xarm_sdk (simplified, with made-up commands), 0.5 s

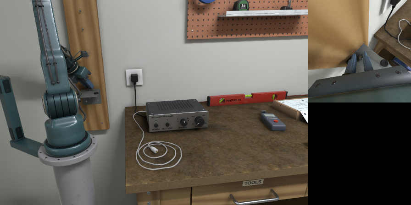R 331 222 1005, 64 1 -77, 1 -100 0, 19. Camera -396 -538 1271, 82 46 -34, 48 -88 -3
arm.set_servo_cartesian([331.2, 221.7, 1005.4, -179.9, -40.1, 0.6])
arm.set_gripper_position(148)

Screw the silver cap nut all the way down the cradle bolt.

arm.set_servo_cartesian([330.8, 221.2, 1004.9, -179.9, -40.1, 31.7])
